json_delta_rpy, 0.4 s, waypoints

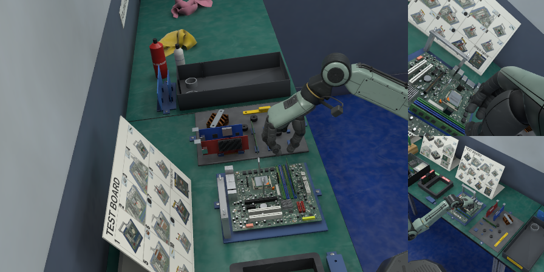R 554 -8 100, 6 -1 -100, 98 17 6, 14, tips 19 39 148, 30 73 150, 8 73 149, -14 48 79. Base. Camera 490 1070 991, 20 -77 -61, -98 -16 -12

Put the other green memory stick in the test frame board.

{"arm": {"position": {"x": 69.8, "y": -125.4, "z": 17.4}, "rotation": {"roll": 0.2, "pitch": 2.7, "yaw": 1.7}, "thumb": {"thumb_x": 0.0, "thumb_y": -0.2, "thumb_z": 0.0}, "index": {"index_x": -0.7, "index_y": 0.1, "index_z": 0.1}, "middle": {"middle_x": 0.0, "middle_y": -0.6, "middle_z": 0.0}, "ring": {"ring_x": 0.0, "ring_y": 0.0, "ring_z": 0.1}}, "base": {"forward": 0.1, "left": 0.0, "turn_left": 0.0}}
